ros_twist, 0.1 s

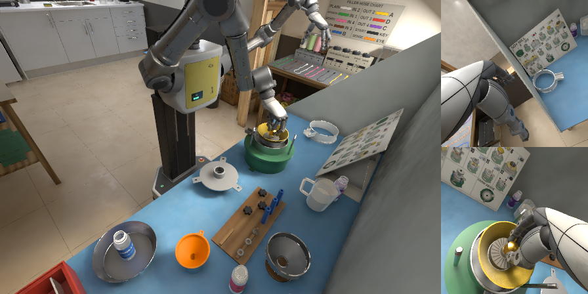R 512 56 949, -1 1 -100, 99 -13 -1, 17, tips 15 31 134, 26 64 135, 7 65 135, -11 46 60. L 385 555 1196, 0 0 -100, -100 0 0, 104, tips 9 10 133, 25 -112 135, 7 -113 135, -11 -113 131. Base. Camera 812 -668 1464, -48 59 -65, 74 67 7

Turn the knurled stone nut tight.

right_twist: {linear: {x: -0.003, y: -0.005, z: -0.001}, angular: {x: -0.04, y: 0.01, z: -0.52}}
right_gripper: {position: 0.002}
right_thumb: {thumb_x: 0.000, thumb_y: 0.000, thumb_z: 0.000}
right_index: {index_x: 0.000, index_y: 0.000, index_z: 0.000}
right_middle: {middle_x: 0.000, middle_y: 0.000, middle_z: 0.000}
right_ring: {ring_x: 0.000, ring_y: 0.000, ring_z: 0.000}
left_twist: {linear: {x: 0.002, y: -0.003, z: 0.001}, angular: {x: 0.00, y: 0.00, z: 0.00}}
left_gripper: {position: 0.104}
left_thumb: {thumb_x: 0.000, thumb_y: 0.000, thumb_z: 0.000}
left_index: {index_x: 0.000, index_y: 0.000, index_z: 0.000}
left_middle: {middle_x: 0.000, middle_y: 0.000, middle_z: 0.000}
left_ring: {ring_x: 0.000, ring_y: 0.000, ring_z: 0.000}
cmd_vel: {linear: {x: 0.000, y: 0.000}, angular: {z: 0.00}}
